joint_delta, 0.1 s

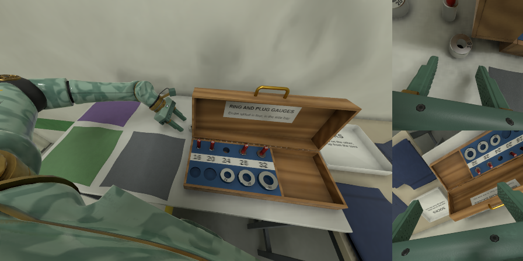R joints 168 42 -101 101 -93 144 -171, 295 -199 500, 12 1 -99, 0 100 1, 110. L joints 83 66 -97 101 -75 50 -73, 483 241 36, 16 -65 -74, -97 -25 1, 56. Torso joints 314. Base. Head 23 52. Camera 145 29 483, 57 24 -78, 39 -92 0

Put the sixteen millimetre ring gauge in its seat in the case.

L500498500501498497505500 E500501
